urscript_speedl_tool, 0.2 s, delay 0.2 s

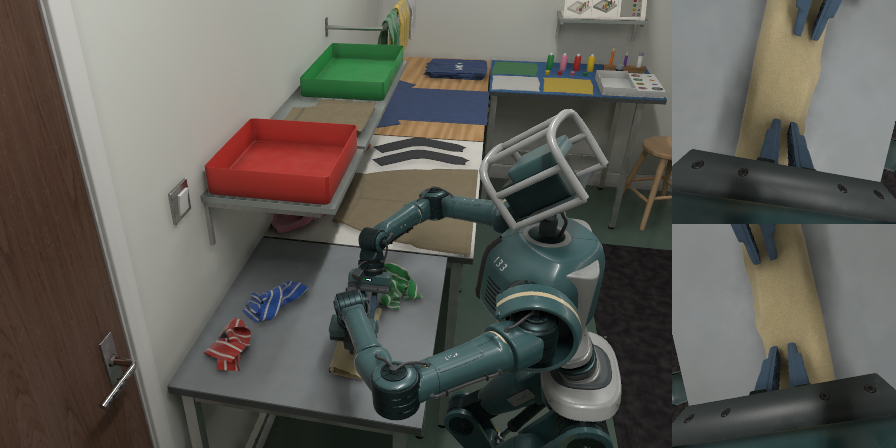R 59 1060 1308, -8 94 -34, -97 0 23, 12. L 25 1060 1176, 7 94 33, 97 0 -23, 12. Base. Camera 1095, -1 51 86, 100 3 0

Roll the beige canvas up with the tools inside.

speedl(in_tool([-0.002, 0.028, 0.000, 0.00, 0.00, 0.00]), a=5) # right
rq_move(227) # right
speedl(in_tool([-0.002, -0.029, 0.000, 0.00, 0.00, 0.00]), a=5) # left
rq_move(228) # left
set_base([0.000, 0.000, 0.00])
